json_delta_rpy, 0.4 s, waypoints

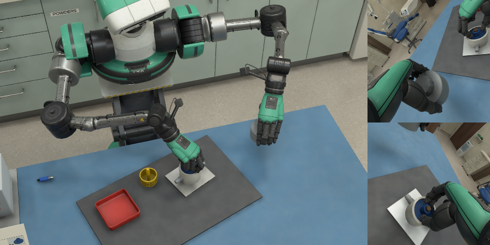R 536 89 939, 0 1 -100, 69 72 1, 28, tips 15 25 124, 24 68 125, 6 69 125, -10 40 66, -21 39 60. L 519 337 1014, 0 -1 -100, -89 46 -1, 79, tips 15 1 125, 21 -97 127, 4 -89 126, -12 -92 122, -27 -93 108. Base. Camera 1546 -167 2294, -65 15 -74, 24 97 -1

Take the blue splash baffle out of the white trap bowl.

{"right": {"position": {"x": 0.5, "y": 0.1, "z": 1.6}, "thumb": {"thumb_x": 0.1, "thumb_y": -0.4, "thumb_z": 0.1}, "index": {"index_x": 0.0, "index_y": 0.1, "index_z": 0.0}, "middle": {"middle_x": 0.0, "middle_y": -0.1, "middle_z": 0.0}, "ring": {"ring_x": -0.1, "ring_y": 0.1, "ring_z": 0.6}, "little": {"little_x": 0.5, "little_y": -0.1, "little_z": 0.1}}, "left": {"position": {"x": -0.2, "y": -0.1, "z": -0.4}, "rotation": {"roll": 0.1, "pitch": 0.0, "yaw": 0.3}, "grip": 0.66, "thumb": {"thumb_x": 0.4, "thumb_y": -19.4, "thumb_z": 1.7}, "index": {"index_x": 0.0, "index_y": 6.8, "index_z": 1.3}, "middle": {"middle_x": 0.5, "middle_y": 8.1, "middle_z": -1.2}, "ring": {"ring_x": 0.0, "ring_y": -0.2, "ring_z": 0.0}, "little": {"little_x": -0.1, "little_y": -0.8, "little_z": -0.3}}, "base": {"forward": 0.3, "left": 0.1, "turn_left": 0.0}}
